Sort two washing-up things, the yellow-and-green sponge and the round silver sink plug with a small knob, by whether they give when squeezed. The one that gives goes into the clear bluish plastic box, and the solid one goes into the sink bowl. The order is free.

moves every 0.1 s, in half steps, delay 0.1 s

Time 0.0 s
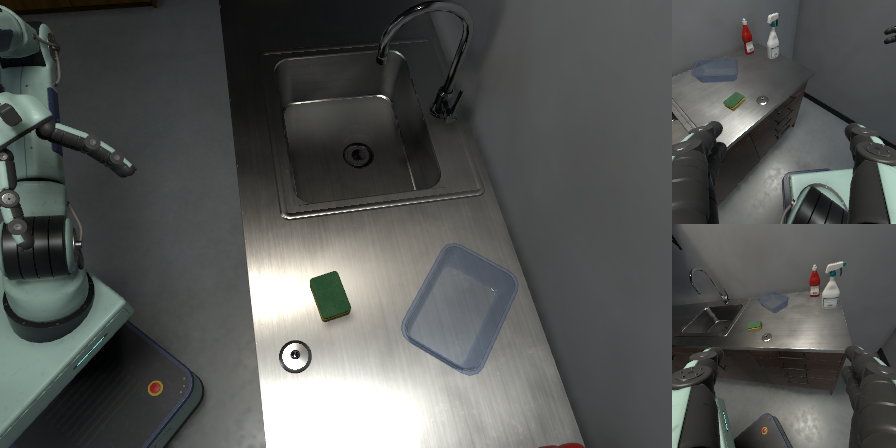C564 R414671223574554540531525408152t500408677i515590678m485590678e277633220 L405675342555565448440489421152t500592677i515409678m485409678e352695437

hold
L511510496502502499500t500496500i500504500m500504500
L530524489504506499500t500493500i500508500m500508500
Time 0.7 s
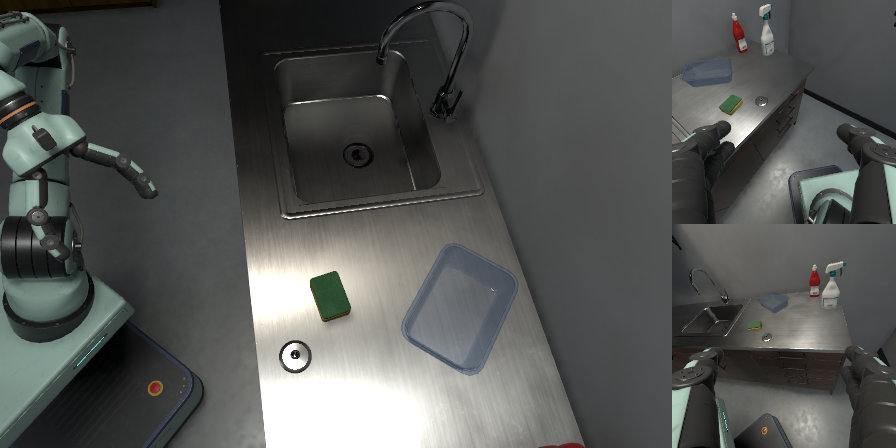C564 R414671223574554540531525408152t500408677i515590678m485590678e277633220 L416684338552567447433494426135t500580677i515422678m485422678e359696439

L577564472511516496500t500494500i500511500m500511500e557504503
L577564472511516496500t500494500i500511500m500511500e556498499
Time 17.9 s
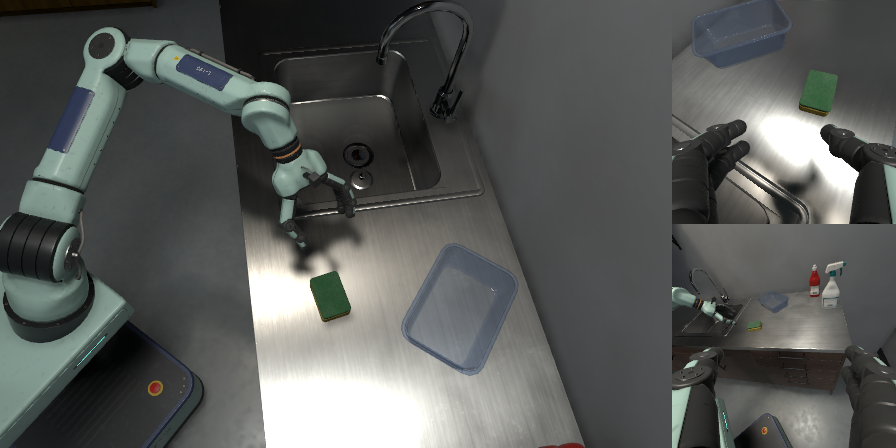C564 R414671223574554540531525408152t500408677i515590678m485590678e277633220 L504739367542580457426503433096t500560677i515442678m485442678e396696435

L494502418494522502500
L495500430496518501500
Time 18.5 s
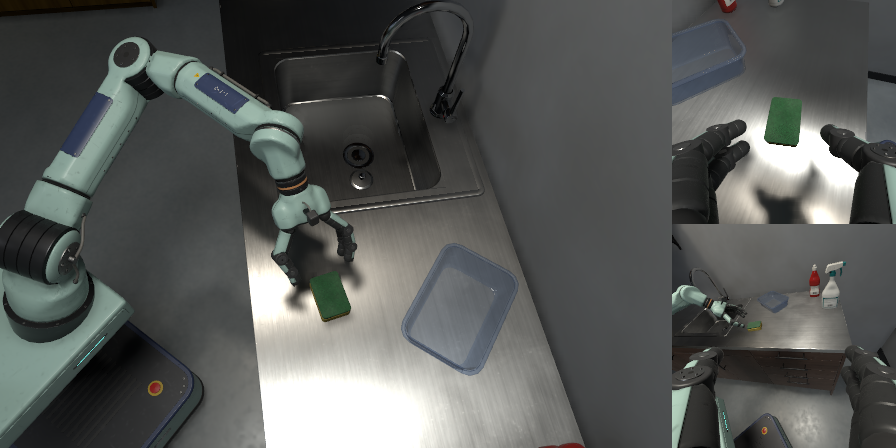C564 R414671223574554540531525408152t500408677i515590678m485590678e277633220 L502739344531579447414499449096t500560677i515442678m485442678e408698431

hold
hold
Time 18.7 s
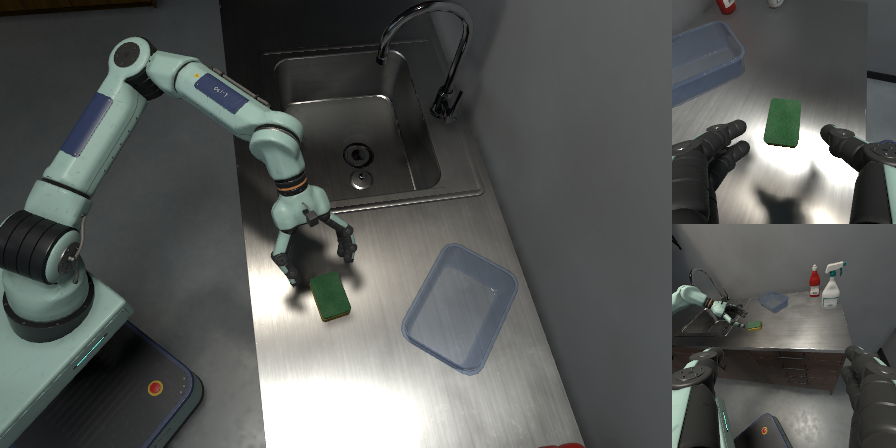C564 R414671223574554540531525408152t500408677i515590678m485590678e277633220 L502739344531579447414500450096t500560677i515442678m485442678e408698431

L509520487t500498500i500502500m500502500
L517538474t500495500i500505500m500505500e529524493
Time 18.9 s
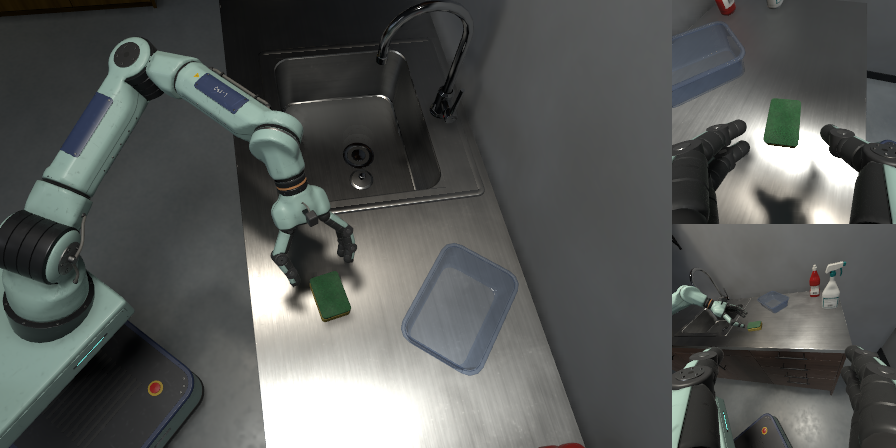C564 R414671223574554540531525408152t500408677i515590678m485590678e277633220 L502739344531578446414500450096t500560677i515442678m485442678e408698431

L521548466
L518548471i500505500m500505500
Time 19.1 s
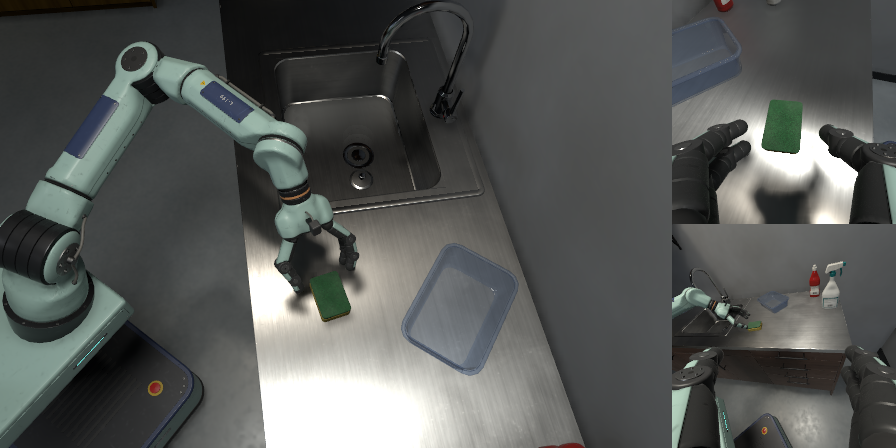C564 R413671223574554540531525408152t500408677i515590678m485590678e277633220 L504743341531579446414500450092t500558677i515443678m485443678e411700430

L514544477500500500500i500504500m500504500
L509538483t500498500
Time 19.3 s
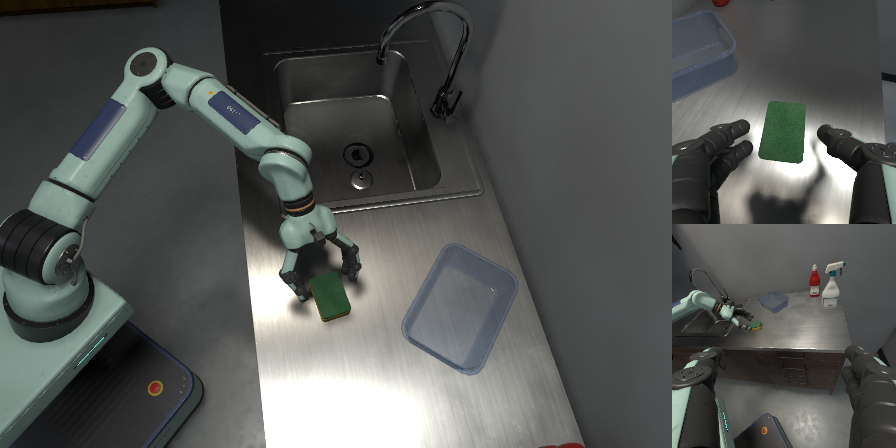C564 R414671223574554540531525408152t500408677i515590678m485590678e277633220 L506748338531579446414500450087t500555677i515446678m485446678e414703429

L508530485t500500499i500501500m500501500
L505524490t500495500i500504500m500504500
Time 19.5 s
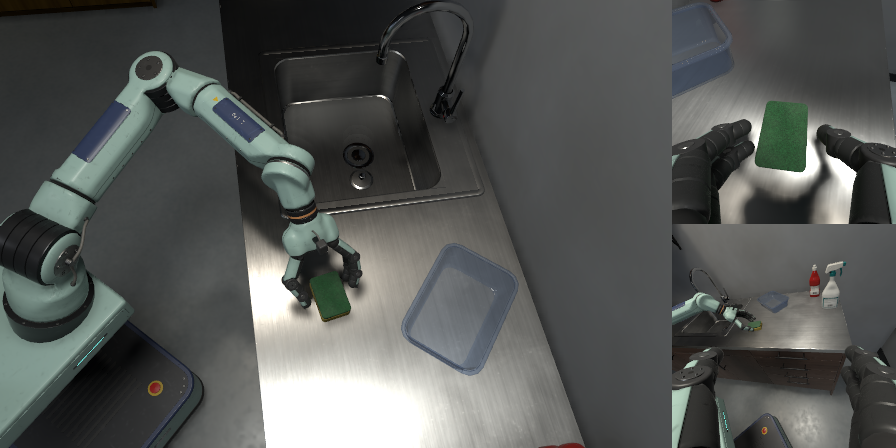C564 R414671223574554540531525408152t500408677i515590678m485590678e277633220 L507753336530579446413499450083t500554677i515448678m485449678e417705429

L503512495t500498500i500501500m500501500
Lt500497500i500503500m500503500
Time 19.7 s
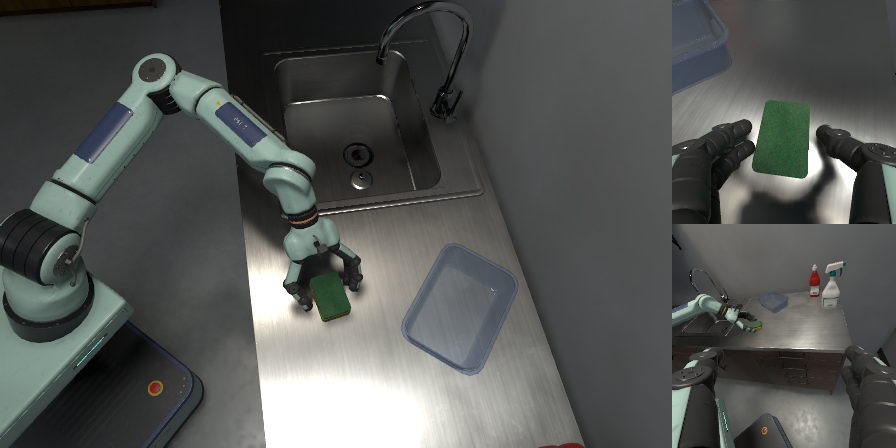C564 R414671223574554540531525408152t500408677i515590678m485590678e277633220 L508755335531579446414500450080t500553677i515450678m485450678e418706428

Lt500501500i500499500m500499500
hold
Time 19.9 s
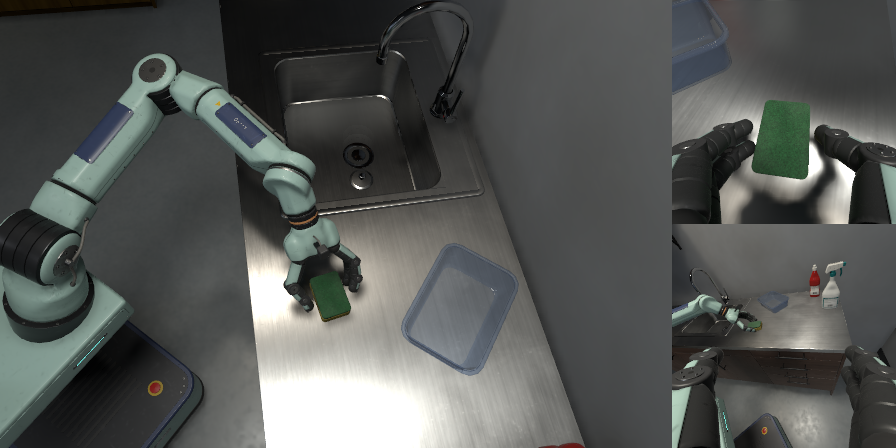C564 R414671223574554540531525408152t500408677i515590678m485590678e277633220 L508755335531579446414500450079t500552677i515450678m485450678e418706428

Lt500501500
Lt500496500i500504500m500504500
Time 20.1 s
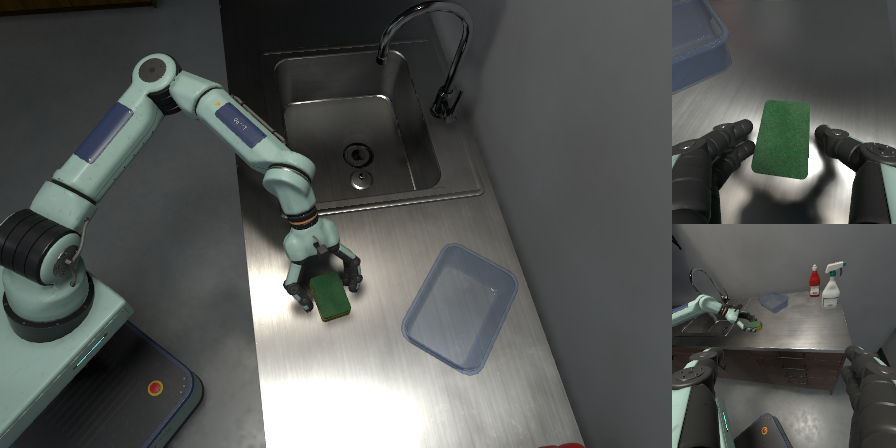C564 R414671223574554540531525408152t500408677i515590678m485590678e277633220 L508755335531579446414500450080t500552677i515450678m485450678e418706428

Lt500492500i500508500m500507500
Lt500489500i500511500m500511500
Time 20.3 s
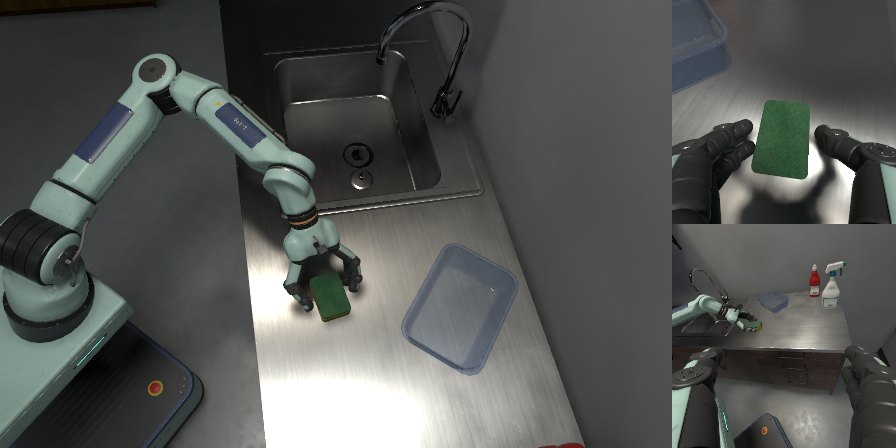C564 R414671223574554540531525408152t500408677i515590678m485590678e277633220 L508755335531579446414500450077t500551677i515451678m485451678e418706428

Lt500489500i500512500m500512500
Lt500489500i500512500m500512500
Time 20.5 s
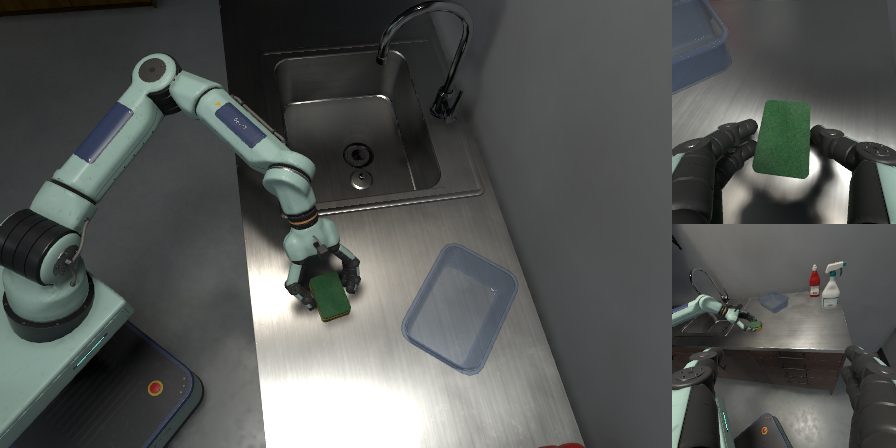C564 R414671223574554540531525408152t500408677i515590678m485590678e277633220 L508755335531579446414500450064t500544677i515458678m485456678e418706428

Lt500488500i500511500m500512500
Lt500494500i500506500m500511500
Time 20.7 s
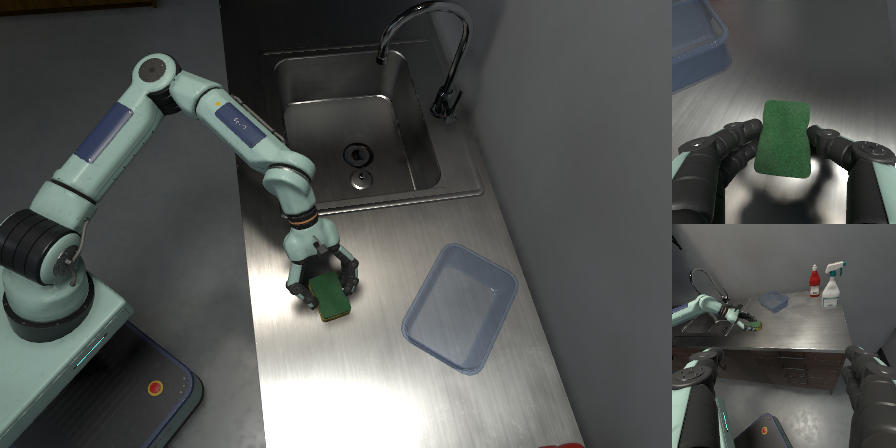C564 R414671223574554540531525408152t500408677i515590678m485590678e277633220 L508755335531579446414500450054t500539677i515464678m485461678e418706428

Lt500500499i500506499m500506499
Lt500497499i500502499m500502499
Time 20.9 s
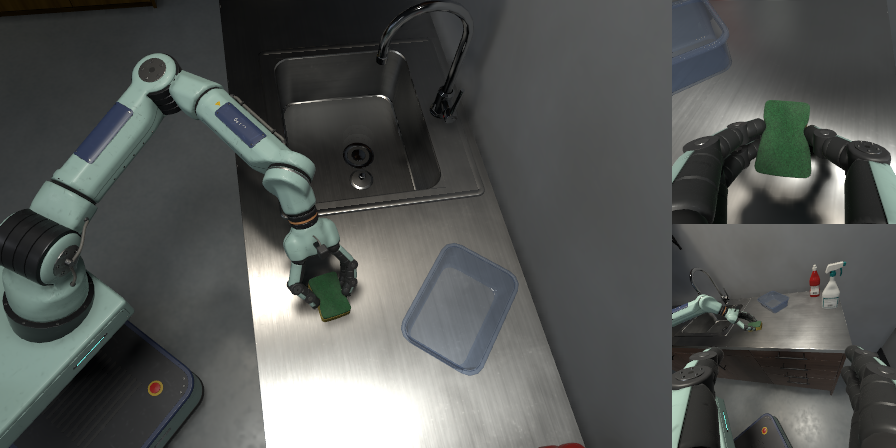C564 R414671223574554540531525408152t500408677i515590678m485590678e277633220 L508755335531579446414500450049t500537678i515467679m485464679e418706428

Lt500491498i500505499m500505499
Lt500485497i500508498m500508498
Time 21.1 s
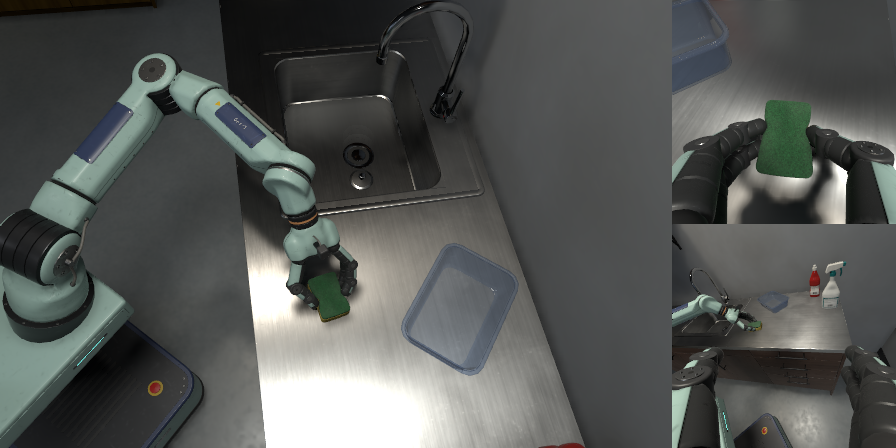C564 R414671223574554540531525408152t500408677i515590678m485590678e277633220 L508755335531579446414500450050t500539677i515468678m485464678e418706428

Lt500484496i500510498m500511498
Lm500510498
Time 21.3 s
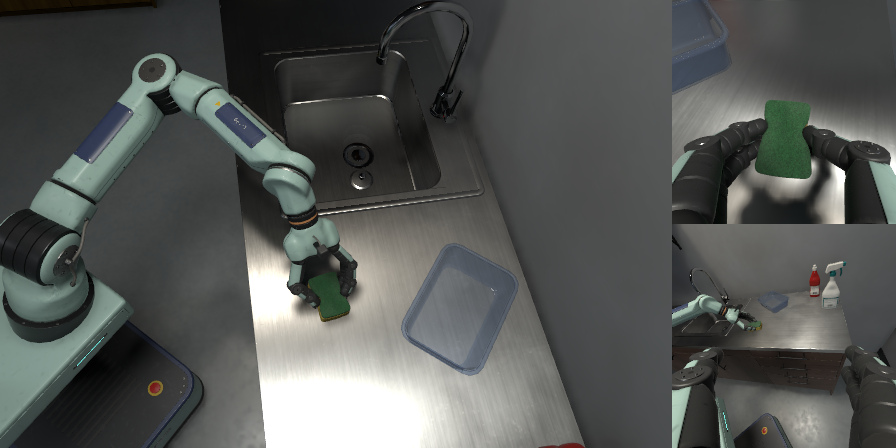C564 R414671223574554540531525408152t500408677i515590678m485590678e277633220 L508755335531579446414500450043t500533676i515470678m485465678e418706428

Lt500489497i500508498m500510498
Lt500490497i500508498
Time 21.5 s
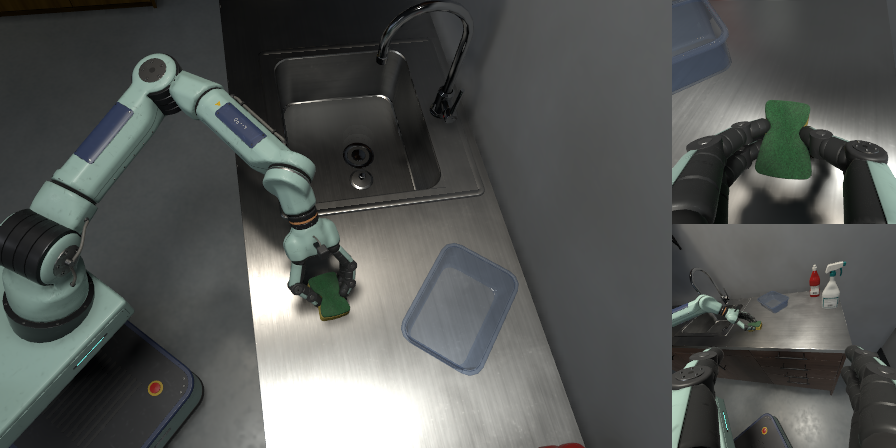C564 R414671223574554540531525408152t500408677i515590678m485590678e277633220 L508755335531579446414500450037t500530675i515473677m485467678e418706428

Lt500490498
Lt500491498i500506499
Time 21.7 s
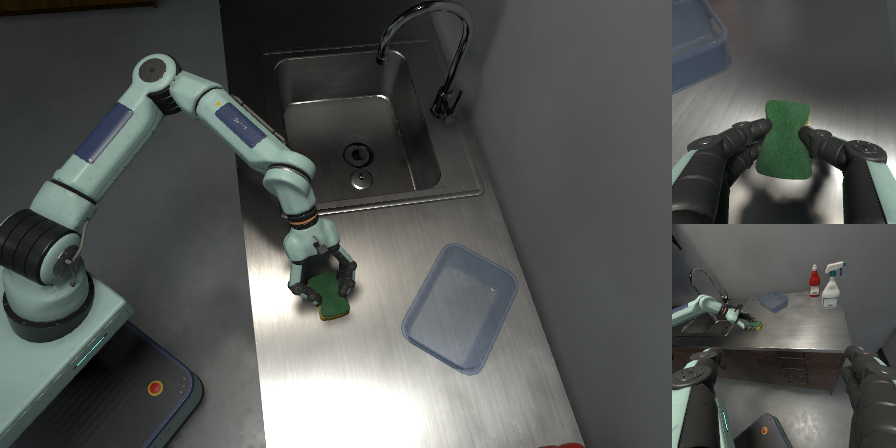C564 R414671223574554540531525408152t500408677i515590678m485590678e277633220 L508755335531579446414500450035t500529675i515474677m485469677e418706428

L500498500t500497500i500502500m500504500
L502482499t500499500i500500501m500502500
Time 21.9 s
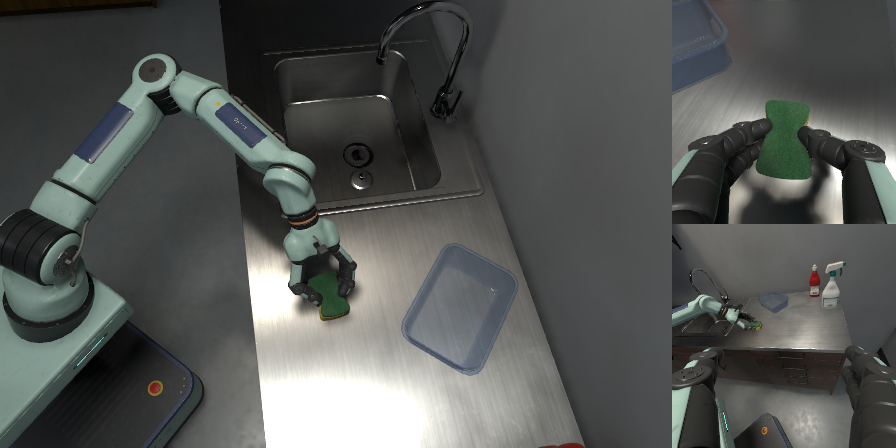C564 R414671223574554540531525408152t500408677i515590678m485590678e277633220 L508755335531579446414500450034t500528675i515475677m485469677e418706428

L506462500
L514438498500494500500e505472490
